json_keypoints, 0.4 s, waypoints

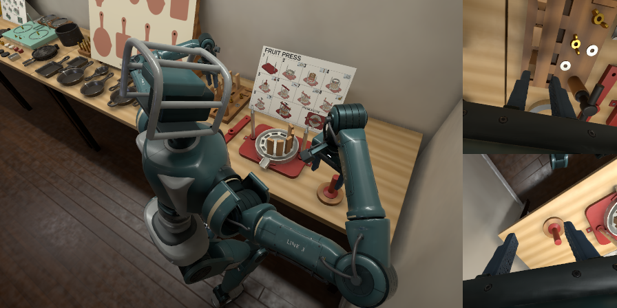R 288 -299 294, 1 1 -100, 0 100 1, 69. L 394 446 141, 0 1 -100, 28 -96 -1, 29. Base. Camera -122 -503 896, 33 55 -77, 80 -59 -8
{"right": {"points": [286.9, -299.9, 413.7, 287.8, -343.0, 293.2, 287.5, -254.4, 294.1]}, "left": {"points": [394.0, 445.0, 260.5, 400.7, 422.6, 140.3, 387.2, 469.5, 140.7]}, "base": [0.0, 0.0, 0.000]}

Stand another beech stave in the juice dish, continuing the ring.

{"right": {"points": [286.9, -300.0, 413.5, 287.9, -343.1, 293.1, 287.5, -254.5, 294.0]}, "left": {"points": [392.3, 456.4, 256.6, 400.2, 434.5, 136.3, 384.0, 480.6, 136.8]}, "base": [-0.1, -0.1, 0.000]}
